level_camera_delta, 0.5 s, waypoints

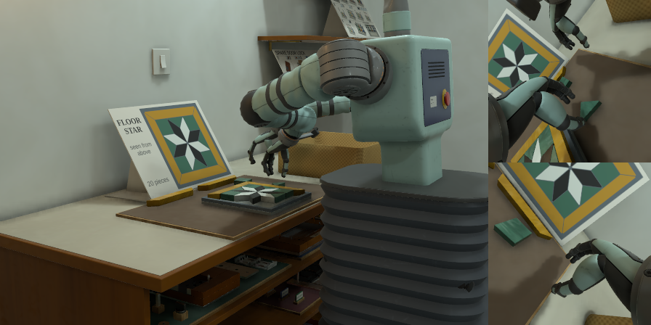R 61 355 1963, 0 100 0, -91 0 42, 54, tips 12 6 105, 20 73 105, 6 73 105. L 101 360 1794, 1 100 0, 76 -1 -65, 38, tips 12 -14 105, 20 -65 106, 5 -65 105. Base. Camera 423, 0 18 98, 100 0 0

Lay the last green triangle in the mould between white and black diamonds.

R500500499499500500501t500500500i500500500m500500500 L503511510500486501501t500500500i500500500m501500500 B500499500
